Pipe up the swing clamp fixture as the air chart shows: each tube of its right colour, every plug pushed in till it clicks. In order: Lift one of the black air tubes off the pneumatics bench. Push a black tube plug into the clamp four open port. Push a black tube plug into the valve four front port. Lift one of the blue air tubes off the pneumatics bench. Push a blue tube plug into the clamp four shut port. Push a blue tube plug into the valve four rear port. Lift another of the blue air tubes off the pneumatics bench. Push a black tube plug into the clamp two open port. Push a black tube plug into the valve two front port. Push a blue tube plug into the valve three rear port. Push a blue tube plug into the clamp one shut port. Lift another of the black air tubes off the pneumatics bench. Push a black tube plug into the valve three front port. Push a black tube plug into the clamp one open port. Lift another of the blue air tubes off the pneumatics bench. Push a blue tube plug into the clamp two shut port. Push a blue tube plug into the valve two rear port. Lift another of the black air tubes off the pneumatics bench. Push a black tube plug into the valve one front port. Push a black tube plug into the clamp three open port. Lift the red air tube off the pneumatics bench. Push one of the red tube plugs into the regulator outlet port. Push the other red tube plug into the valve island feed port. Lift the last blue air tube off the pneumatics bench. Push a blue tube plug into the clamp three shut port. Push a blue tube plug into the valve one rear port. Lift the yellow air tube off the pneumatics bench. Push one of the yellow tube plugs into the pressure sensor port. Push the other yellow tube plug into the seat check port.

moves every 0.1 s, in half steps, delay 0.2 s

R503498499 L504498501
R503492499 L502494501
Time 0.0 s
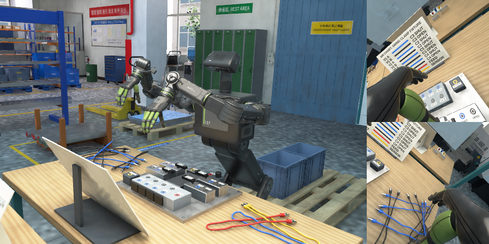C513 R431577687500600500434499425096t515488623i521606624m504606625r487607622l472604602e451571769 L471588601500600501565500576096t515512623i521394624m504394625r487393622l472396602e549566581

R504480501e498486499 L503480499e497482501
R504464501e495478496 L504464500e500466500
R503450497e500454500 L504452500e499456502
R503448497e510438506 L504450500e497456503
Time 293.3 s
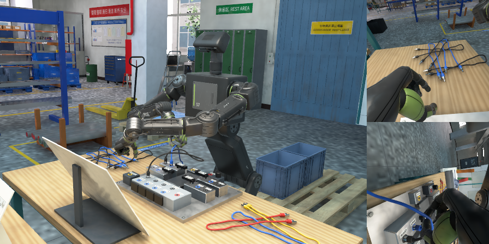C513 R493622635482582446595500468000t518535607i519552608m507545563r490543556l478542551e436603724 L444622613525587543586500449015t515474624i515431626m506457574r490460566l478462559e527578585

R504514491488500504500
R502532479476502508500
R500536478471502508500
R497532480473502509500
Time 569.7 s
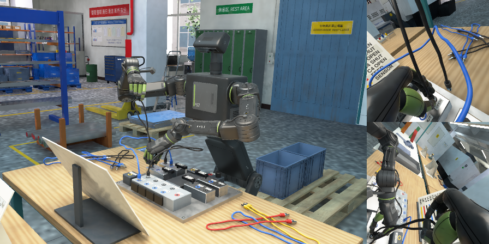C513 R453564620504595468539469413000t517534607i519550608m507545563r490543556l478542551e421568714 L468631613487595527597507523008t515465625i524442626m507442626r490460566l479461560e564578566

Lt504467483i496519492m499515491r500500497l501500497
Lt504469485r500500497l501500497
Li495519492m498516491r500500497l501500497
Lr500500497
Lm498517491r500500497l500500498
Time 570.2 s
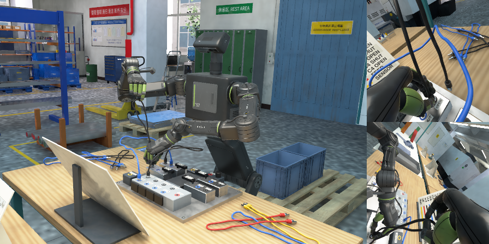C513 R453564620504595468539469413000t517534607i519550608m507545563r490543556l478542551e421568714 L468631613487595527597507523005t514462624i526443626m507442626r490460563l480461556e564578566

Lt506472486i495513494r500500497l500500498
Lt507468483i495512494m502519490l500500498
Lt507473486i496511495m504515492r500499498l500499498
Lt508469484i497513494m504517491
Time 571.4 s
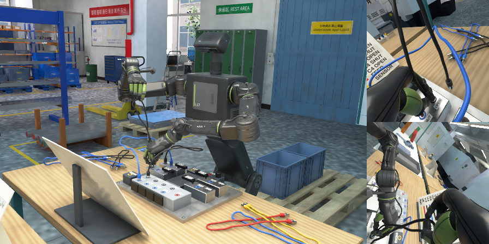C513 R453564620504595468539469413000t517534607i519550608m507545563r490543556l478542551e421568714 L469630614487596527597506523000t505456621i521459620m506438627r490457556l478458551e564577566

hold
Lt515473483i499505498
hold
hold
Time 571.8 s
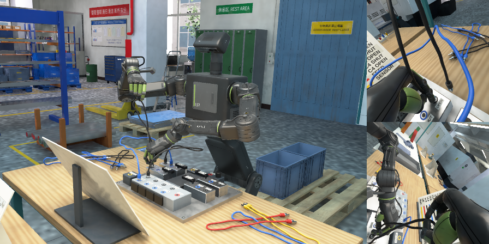C513 R453564620504595468539469413000t517534607i519550608m507545563r490543556l478542551e421568714 L468631613487596526597506523000t505445616i520462617m506441626r490457556l478458551e564577566

hold
hold
hold
hold
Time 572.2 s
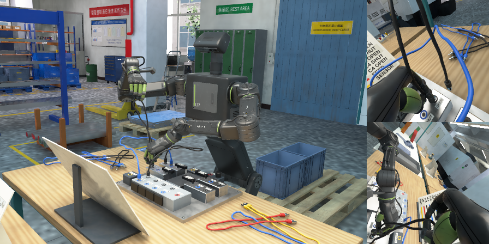C513 R453564620504595468539469413000t517534607i519550608m507545563r490543556l478542551e421568714 L469631613487596526597506523000t504444616i520463617m506441626r490457556l478458551e564577566

hold
hold
L500502504e496496500
L500506504
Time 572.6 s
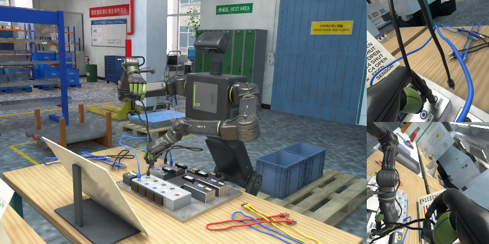C513 R453564620504595468539469413000t517534607i519550608m507545563r490543556l478542551e421568714 L469630613487596526597506523000t504444616i520464617m506441626r490457556l478458551e564577566

L500508504
L500512504
L500514504
L502518505
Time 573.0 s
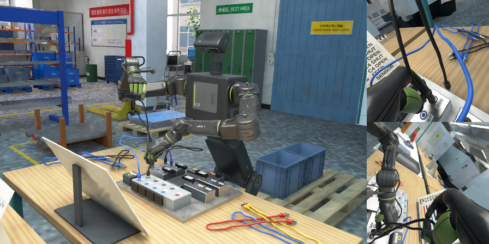C513 R453564620504595468539469413000t517534607i519550608m507545563r490543556l478542551e421568714 L469631613487596526597507523000t504444616i520464616m506441626r490457556l478458551e564577566

L502520505
L503522503
L503524503
L503526503
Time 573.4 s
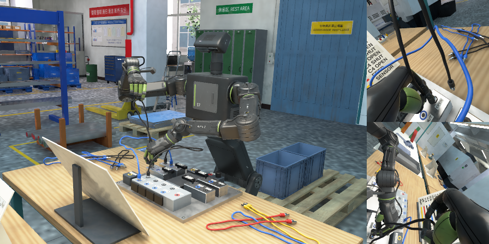C513 R453564620504595468539469413000t517534607i519550608m507545563r490543556l478542551e421568714 L468631613486595527597508523000t504444616i519465616m507441626r490457556l478458551e564577566

L503528503
L503530503
hold
hold
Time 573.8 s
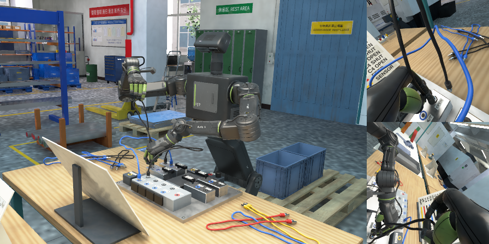C513 R453564620504595468539469413000t517534607i519550608m507545563r490543556l478542551e421568714 L468631613486595527597508523000t504444616i519466615m507441626r490457556l478458551e564577566

hold
hold
hold
hold
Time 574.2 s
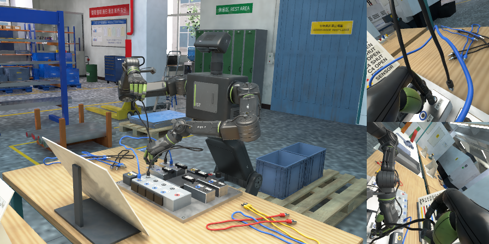C513 R453564620504595468539469413000t517534607i519550608m507545563r490543556l478542551e421568714 L468631613486595527597508523000t504444616i519467615m507441626r490457556l478458551e564577566

hold
hold
hold
hold
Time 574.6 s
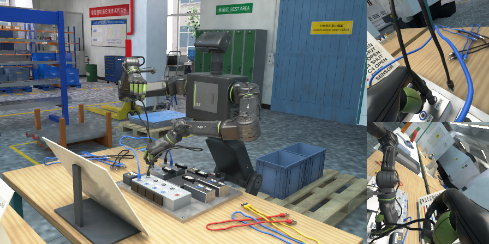C513 R453564620504595468539469413000t517534607i519550608m507545563r490543556l478542551e421568714 L468631613486595527597508523000t504444616i519467615m507441626r490457556l478458551e564577566

hold
L503520503t515480488i500498502m498523487
L503514503t514483490i500497503m498521488
L503508503t514485493i501496504m498520490
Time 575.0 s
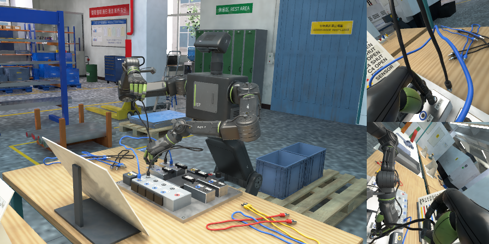C513 R453564620504595468539469413000t517534607i519550608m507545563r490543556l478542551e421568714 L468631613486595527597508523000t504444616i519467615m507441626r490457556l478458551e564577566

L503502503t514487494i502494505m498519490
L503498503t514488495i503493505m497519491
L504496506t513489495m495518491
L504496506t511498500i504488507m495513493r500501502l500501501
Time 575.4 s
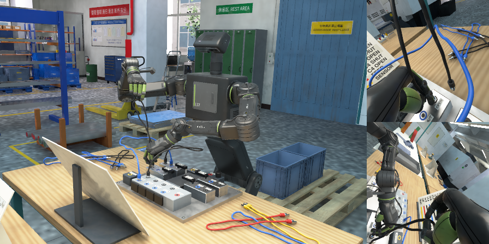C513 R452564620504595468539469413000t517534607i519550608m507545563r490543556l478542551e421568714 L468631613487596526597507523000t504443616i519466615m511441626r490457556l478458551e564577566

Lt509514506i505481509m496504497r500501504l501502506
L503496503t508527508i505474509m496494499r500502508l501502505
Lt509531509i505473509m498494499l500501503
Lt512536510i504471509m499495499r500501505l500500502
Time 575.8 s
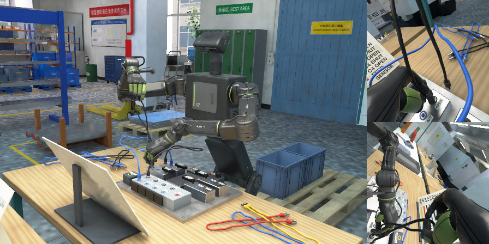C513 R453564620504595468539469413000t517534607i519550608m507545563r490543556l478542551e421568714 L468631614487596526597506523000t503443615i519464616m508439626r490458559l479460554e564577566

Lt516534509i504467508m499498499
Lt506507502i502467506m499502498l500500502
Lt501496500i500485502r500500501l500500502
Lt498492499i499505500m500501500
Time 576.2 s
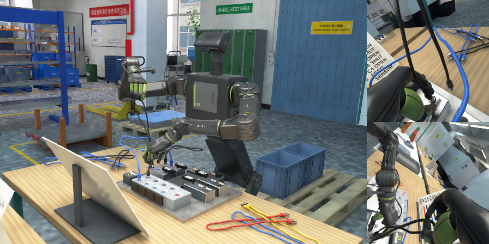C513 R453564620504595468539469413000t517534607i519550608m507545563r490543556l478542551e421568714 L469630614487595527597507523034t516480625i524430626m506433625r490460565l478461557e564577566

Lt498495499i500513499m501501501
Ll501500501
Li500505499
hold
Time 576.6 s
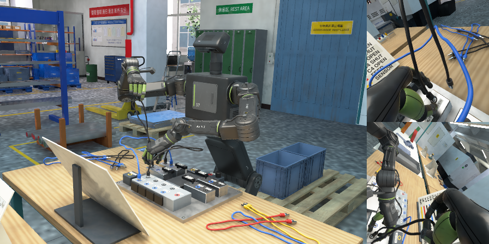C513 R453564620504595468539469413000t517534607i519550608m507545563r490543556l478542551e421568714 L469631613487595527597507523025t515473624i524431626m506434625r490460566l478461559e564577566

hold
hold
hold
hold
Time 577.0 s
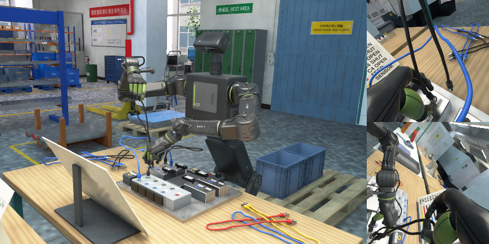C513 R453564620504595468539469413000t517534607i519550608m507545563r490543556l478542551e421568714 L468631613487595527597507523023t515472624i524434625m506434625r490460566l479461560e564577566

hold
hold
hold
hold
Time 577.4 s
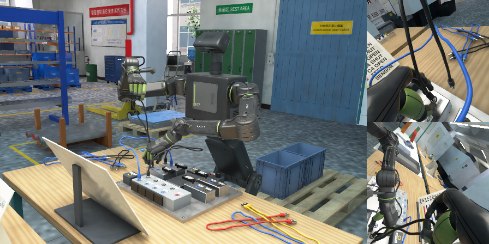C513 R453564620504595468539469413000t517534607i519550608m507545563r490543556l478542551e421568714 L469631613487595527597507523023t515472624i524434625m506434625r490460566l479461560e564577566

hold
hold
hold
hold
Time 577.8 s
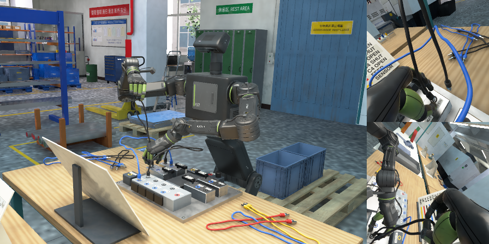C513 R453564620504595468539469413000t517534607i519550608m507545563r490543556l478542551e421568714 L468631613487595527597507523023t515472624i524434625m506434625r490460566l479461560e564577566

hold
hold
hold
hold
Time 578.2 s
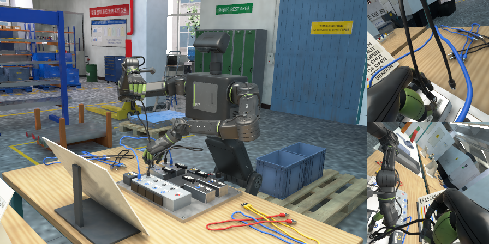C513 R453564620504595468539469413000t517534607i519550608m507545563r490543556l478542551e421568714 L468631613487595527597507523023t515472624i524434625m506434625r490460566l479461560e564577566

hold
hold
hold
hold
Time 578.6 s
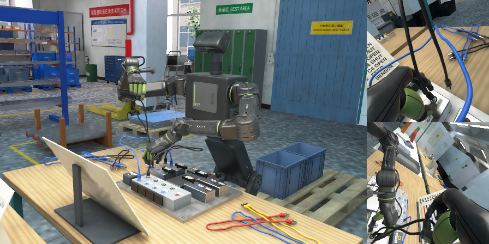C513 R453564620504595468539469413000t517534607i519550608m507545563r490543556l478542551e421568714 L468631613487595527597507523023t515472624i524434625m506434625r490460566l479461560e564577566

hold
hold
hold
hold
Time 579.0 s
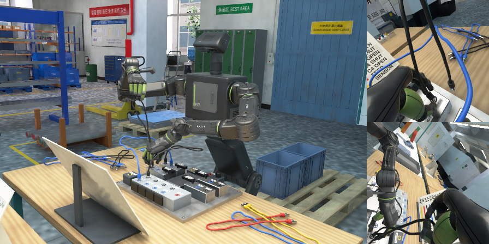C513 R453564620504595468539469413000t517534607i519550608m507545563r490543556l478542551e421568714 L468631613487595527597507523023t515472624i524434625m506434625r490460566l479461560e564577566

hold
hold
hold
hold
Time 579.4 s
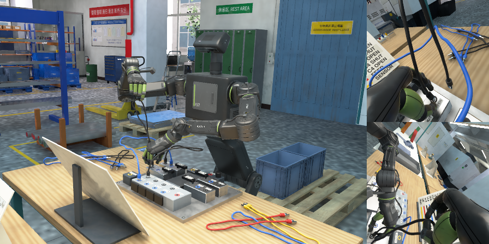C513 R453564620504595468539469413000t517534607i519550608m507545563r490543556l478542551e421568714 L468631613487595527597507523023t515472624i524434625m506434625r490460566l479461560e564577566

hold
hold
hold
hold
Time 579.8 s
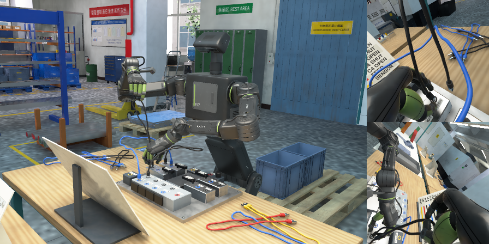C513 R453564620504595468539469413000t517534607i519550608m507545563r490543556l478542551e421568714 L468631613487595527597507523023t515472624i524434625m506434625r490460566l479461560e564577566

hold
hold
hold
hold
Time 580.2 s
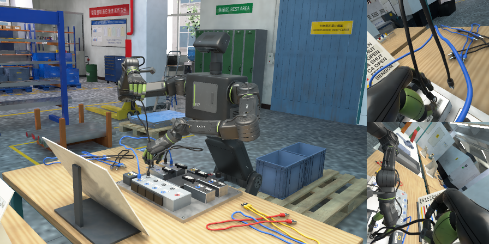C513 R453564620504595468539469413000t517534607i519550608m507545563r490543556l478542551e421568714 L468631613487595527597507523023t515472624i524434625m506434625r490460566l479461560e564577566

hold
hold
hold
hold
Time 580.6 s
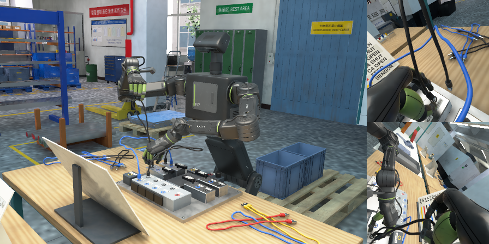C513 R453564620504595468539469413000t517534607i519550608m507545563r490543556l478542551e421568714 L468631613487595527597507523023t515472624i524434625m506434625r490460566l479461560e564577566

hold
hold
hold
hold
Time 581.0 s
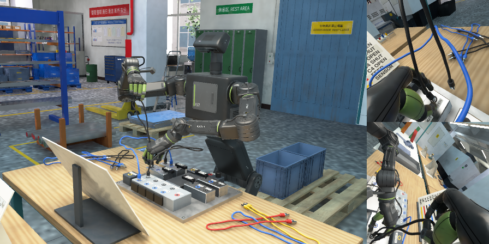C513 R453564620504595468539469413000t517534607i519550608m507545563r490543556l478542551e421568714 L468631613487595527597507523023t515472624i524434625m506434625r490460566l479461560e564577566

hold
hold
hold
hold
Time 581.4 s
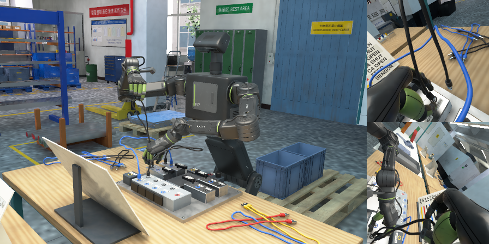C513 R453564620504595468539469413000t517534607i519550608m507545563r490543556l478542551e421568714 L468631613487595527597507523023t515472624i524434625m506434625r490460566l479461560e564577566

hold
hold
hold
hold
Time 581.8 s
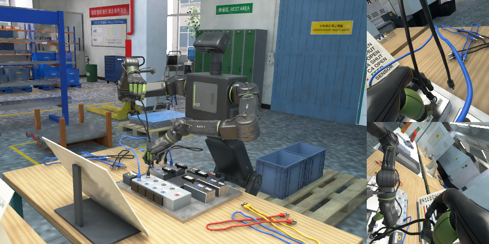C513 R453564620504595468539469413000t517534607i519550608m507545563r490543556l478542551e421568714 L468631613487595527597507523023t515472624i524434625m506434625r490460566l479461560e564577566

hold
hold
hold
hold
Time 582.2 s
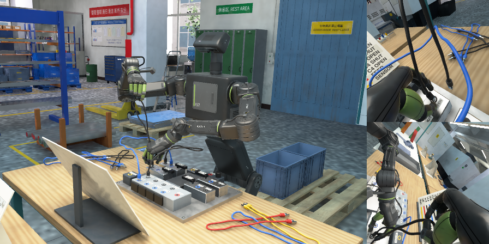C513 R453564620504595468539469413000t517534607i519550608m507545563r490543556l478542551e421568714 L468631613487595527597507523023t515472624i524434625m506434625r490460566l479461560e564577566

hold
hold
hold
hold
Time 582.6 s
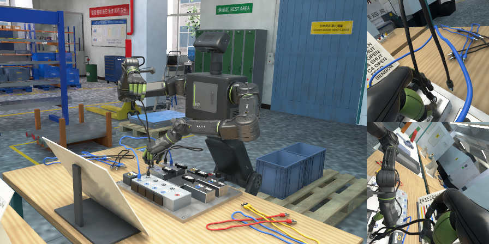C513 R453564620504595468539469413000t517534607i519550608m507545563r490543556l478542551e421568714 L468631613487595527597507523023t515472624i524434625m506434625r490460566l479461560e564577566

hold
hold
hold
hold
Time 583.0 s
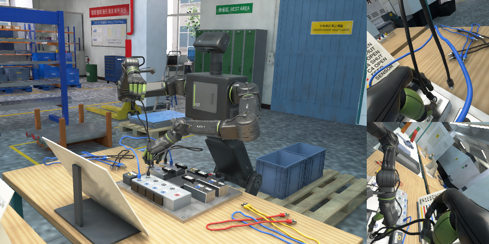C513 R453564620504595468539469413000t517534607i519550608m507545563r490543556l478542551e421568714 L468631613487595527597507523023t515472624i524434625m506434625r490460566l479461560e564577566

hold
hold
hold
hold
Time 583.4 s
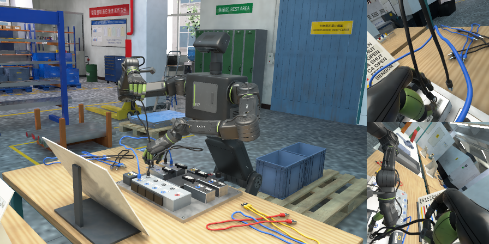C513 R453564620504595468539469413000t517534607i519550608m507545563r490543556l478542551e421568714 L468631613487595527597507523023t515472624i524434625m506434625r490460566l479461560e564577566

hold
hold
hold
hold
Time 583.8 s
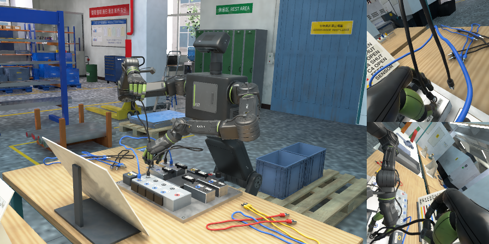C513 R453564620504595468539469413000t517534607i519550608m507545563r490543556l478542551e421568714 L468631613487595527597507523023t515472624i524434625m506434625r490460566l479461560e564577566

hold
hold
hold
hold
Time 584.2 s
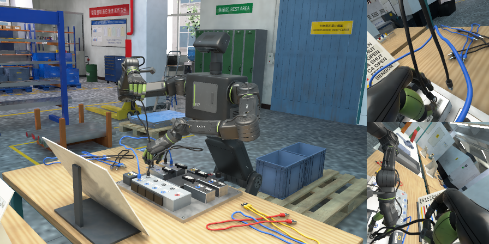C513 R453564620504595468539469413000t517534607i519550608m507545563r490543556l478542551e421568714 L468631613487595527597507523023t515472624i524434625m506434625r490460566l479461560e564577566

hold
hold
hold
L503498503
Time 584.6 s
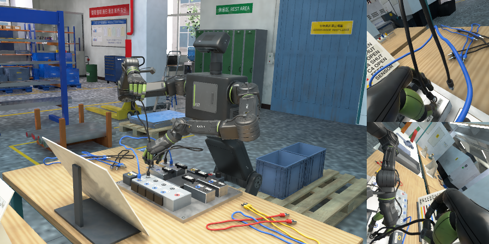C513 R453564620504595468539469413000t517534607i519550608m507545563r490543556l478542551e421568714 L468631613487595527597507523023t515472624i524434625m506434625r490460566l479461560e564577566

L503500503t500496500i500504500m500505500
L503500503
Lt500496500i500505500m500506500
Lt500496500i500505500m500506500
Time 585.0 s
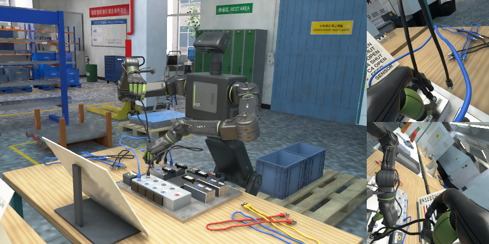C513 R453564620504595468539469413000t517534607i519550608m507545563r490543556l478542551e421568714 L469631614487595527597507523017t515470624i524437625m507438626r490460566l479461560e564577566

Lt500496500i500505500m500501500
Lt500496500i500503500
Lt500499500m500502499
Lt501491497i499506498m499508497r500500498l500500499
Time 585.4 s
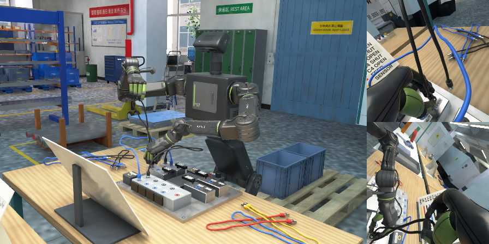C513 R453564620504595468539469413000t517534607i519550608m507545563r490543556l478542551e421568714 L469631614487595527597507523010t515466624i524441626m507440626r490460566l479461560e564577566

Lt502481493i498511496m499513495r500500497l500500497
Lt502478491i497512495m499513494
Lt502483493i498509496m500511495r500500497l501500497
L504502501t503481492i498509496m500512494r500500497
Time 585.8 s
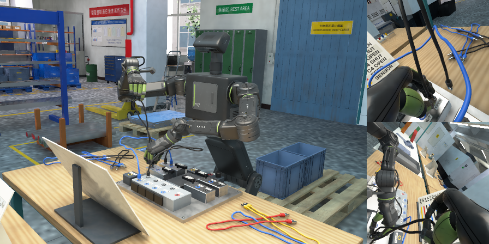C513 R453564620504595468539469413000t517534607i519550608m507545563r490543556l478542551e421568714 L468631614487595527597507523006t515464624i524443625m506442626r490460564l479461557e564577566

L503504503t503479491i498511495m499513493r500500497l501499498
L503506503t503476490i497513495m498515493r500500497l500500498
L503508503m499515492l500500498
L504512501r500499497l500500498
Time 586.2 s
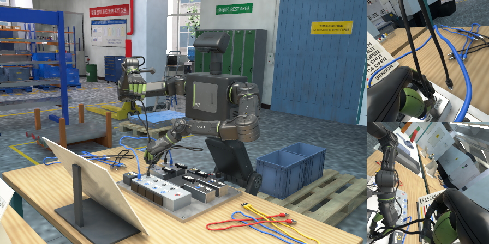C513 R453564620504595468539469413000t517534607i519550608m507545563r490543556l478542551e421568714 L468631614486595527597507523005t515463623i525443625m505442626r490460560l479460554e564578566

L504512501t503478490m500516492l500499498
hold
Lt503478491r499499499l500499499
L506510502
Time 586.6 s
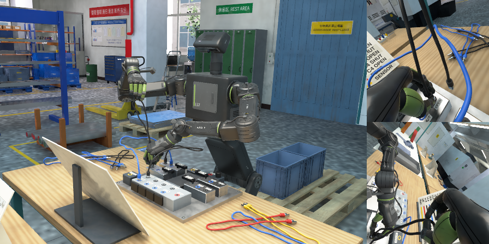C513 R453564620504595468539469413000t517534607i519550608m507545563r490543556l478542551e421568714 L468632614486595527597508523005t515462623i525443625m507441626r491459558l479459552e564578566

hold
Lt503479491r500499499l500499499
hold
L506512502
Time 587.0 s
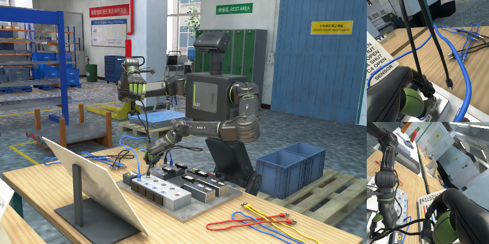C513 R453564620504595468539469413000t517534607i519550608m507545563r490543556l478542551e421568714 L468632614486595527597508523005t515462623i525443625m507441626r490458556l478458551e564578566

L504514501
L504518501
L506520502
L506520502
L506522502
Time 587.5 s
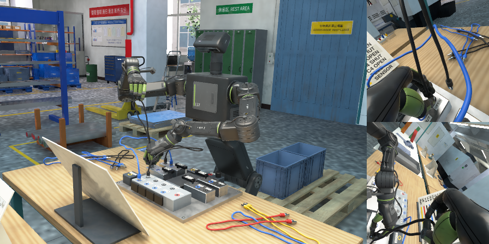C513 R453564620504595468539469413000t517534607i519550608m507545563r490543556l478542551e421568714 L468632614486595527597508523005t515462623i525442625m507441626r490458556l478458551e564579567

L506520502
hold
hold
hold
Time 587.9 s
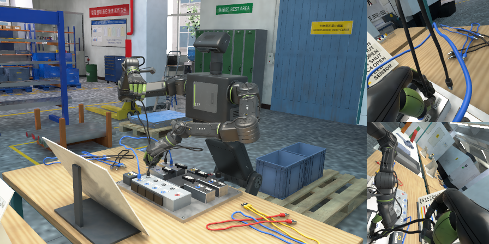C513 R453564620504595468539469413000t517534607i519550608m507545563r490543556l478542551e421568714 L468633614486595527597508523005t515462623i525443625m507441626r490458556l478458551e564579567

hold
L506510502
L506506502
L506502502
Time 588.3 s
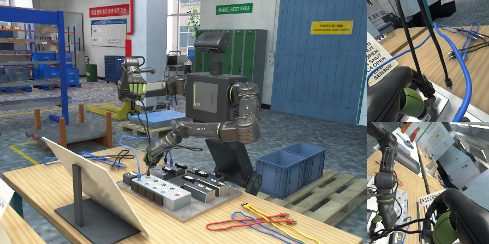C513 R453564620504595468539469413000t517534607i519550608m507545563r490543556l478542551e421568714 L468633614486595527597508523005t515462623i525443625m507441626r490458556l478458551e564579567

L506500502t503484494i497510496m499513494r500499500
Lt501495498i499504499m500505498
L506500502t500501500i500499500m500499500r500501500
Lt500503500i500497500m500497500r500501500
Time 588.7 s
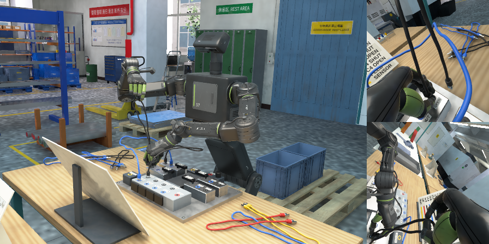C513 R452564620504595468539469413000t517534607i519550608m507545563r490543556l478542551e421568714 L468633614487595527597507523006t515462623i525442625m507441626r490457556l478458551e564579567

L504500501t500505500i500495500m500495500
Lt500510501i500492500m500491500r500501504l500502504
Lt500508501i499492499m499492499l500501503
Li499496500m499496499r500501507l501502506
